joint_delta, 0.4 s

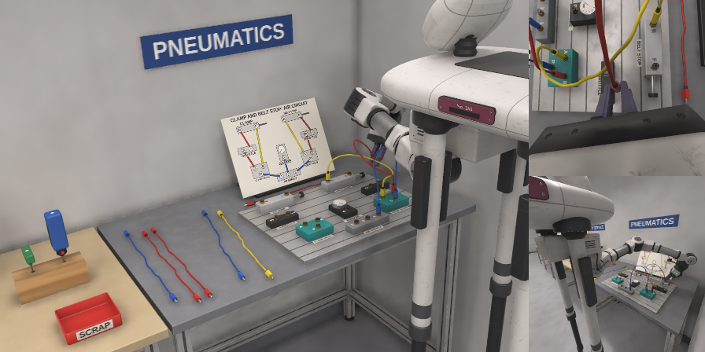R joints 4 106 116 71 73 105 13, 731 -240 109, -10 55 -83, 98 17 0, 14. Torso joints 678. Base. Camera -708 1072 892, 79 -47 -39, -53 -85 -6

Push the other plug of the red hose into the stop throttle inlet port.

R517473541478476565437486 B500500500
